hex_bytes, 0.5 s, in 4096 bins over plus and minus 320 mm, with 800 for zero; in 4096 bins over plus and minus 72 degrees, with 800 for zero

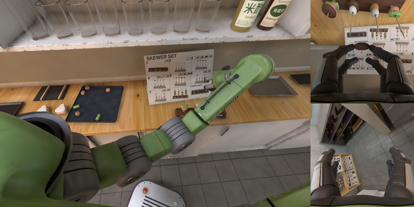R 639 566 -108, 43 66 -62, -70 67 24, 126, tips 18 -74 147, 18 74 147, -18 74 147, -18 -74 147. L 274 435 453, -6 81 59, -100 -1 -8, 33, tips 18 23 147, 18 -26 147, -18 -18 145, -18 17 145. Base. Head 19 52. Camera 666, 0 79 61, 100 0 0

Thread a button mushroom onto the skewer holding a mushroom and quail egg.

8008008008008008000008008008008008008008008008008008008008397557D283081D82FDB4800800800800800800800800800800800800800800800800800
